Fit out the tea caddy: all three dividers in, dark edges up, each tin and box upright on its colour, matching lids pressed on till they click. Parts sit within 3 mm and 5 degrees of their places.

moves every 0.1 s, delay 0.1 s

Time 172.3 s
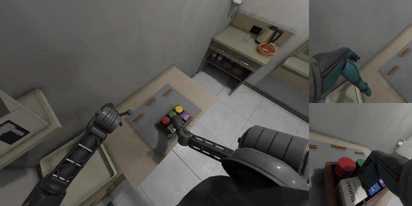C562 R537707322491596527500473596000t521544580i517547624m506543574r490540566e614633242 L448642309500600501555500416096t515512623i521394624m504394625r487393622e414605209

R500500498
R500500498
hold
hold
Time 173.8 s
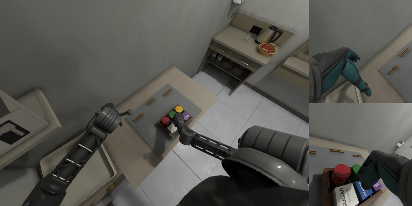C562 R537696322491596527500473596000t521544580i517547624m506543574r490540566e617630241 L448642309500600501555500416096t515512623i521394624m504394625r487393622e414605209

hold
hold
hold
hold
R499488499
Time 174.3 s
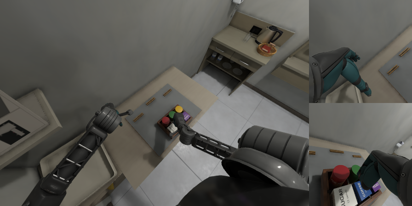C561 R537696322491596527500473596000t521544580i517547624m506543574r490540566e618630242 L448642309500600501555500416096t515512623i521394624m504394625r487393622e414605209

R498475498
R492468494
R482466488e495504498
R471473482e485512496
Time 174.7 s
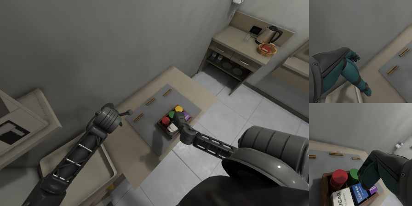C561 R536687321491596527500473596000t521544580i517547624m506543574r490540566e619629241 L448642309500600501555500416096t515512623i521394624m504394625r487393622e414605209

R464482477e476517492
R460489474e470519490
R460492474e467518489
R461493475e470517500
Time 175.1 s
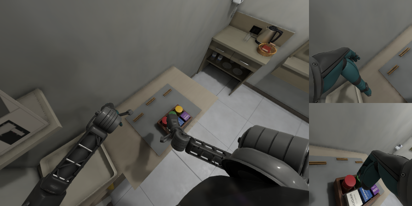C562 R521678311491596527500473596000t521544580i517547624m506543574r490540566e609635238 L448642309500600500555500416096t515512623i521394624m504394625r487393622e414605209

R462493476e474516510
R469494480e478514514
R477496484500500501500e484510513
R488498492e491505509
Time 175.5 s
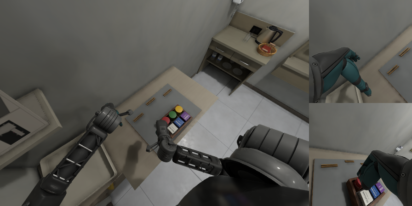C561 R505675301491596527500473596000t521544580i517547624m506543574r490540566e598642240 L448642309500600500555500416096t515512623i521394624m504394625r487393622e414605209

R496499498500500500500e497502504
R500500500
hold
hold
hold
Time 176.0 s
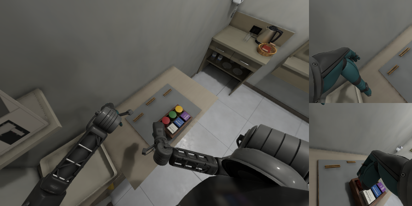C562 R502674299491596527500473596000t521544580i517547624m506543574r490540566e595644242 L448642309500600501555500416096t515512623i521394624m504394625r487393622e414605209

Rt500500502i499504501
Rt499499516i498518504m500501511r500499505
Rt497482538i499533505m499512533r499501525
Rt495454540i501548501m498541547r498527550
Rt496450524i502540497m498554536r498555548
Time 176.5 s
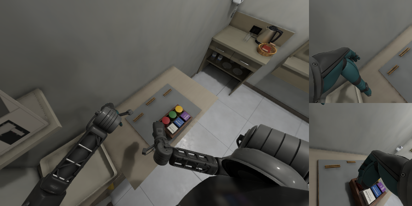C562 R502674299491596527500473596009t519536610i516571629m505549600r489539585e595644242 L448642309500600501555500416096t515512623i521394624m504394625r487393622e414605209

Rt497463505i502522497m499542515r499562525
Rt499484498i504511497m500523501
Rt500494498m500512499r500517498
hold
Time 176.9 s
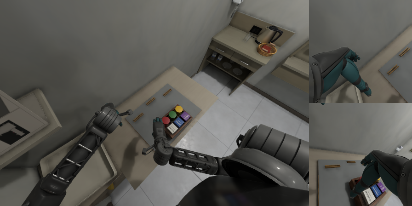C562 R502674299491596527500473596096t515489624i520602625m504601625r488604623e595644242 L448642309500600501555500416096t515512623i521394624m504394625r487393622e414605209

hold
hold
hold
hold
